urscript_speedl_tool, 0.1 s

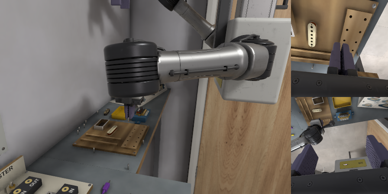R -101 -107 862, 0 100 0, 22 0 98, 94. L -52 296 693, 0 100 -1, 97 0 -23, 3. Base. Camera 381, 1 31 95, 100 -3 0

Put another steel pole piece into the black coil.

speedl(in_tool([0.000, 0.000, 0.000, 0.00, 0.00, 0.00]), a=5) # right
rq_move(0) # right
speedl(in_tool([0.244, -0.006, -0.001, 0.00, 0.00, 0.00]), a=5) # left
rq_move(255) # left
set_base([0.000, 0.000, 0.00])
